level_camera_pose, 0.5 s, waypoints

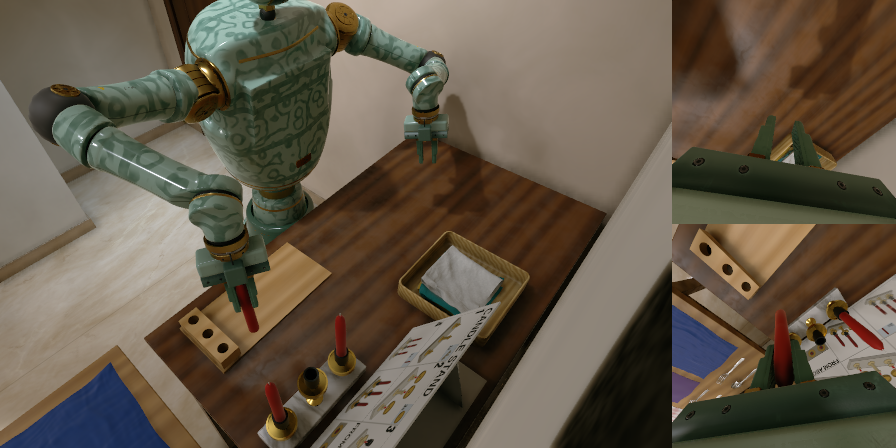R -177 633 422, 6 98 -20, 95 0 31, 20. L 238 718 942, 15 98 -13, 95 -18 -25, 24. Base. Camera 897, -2 72 69, 100 2 0
R456658356506598480595500531020 L559680486515598487595482475024 B500500500

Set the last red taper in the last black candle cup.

R480659340507598480595500532013
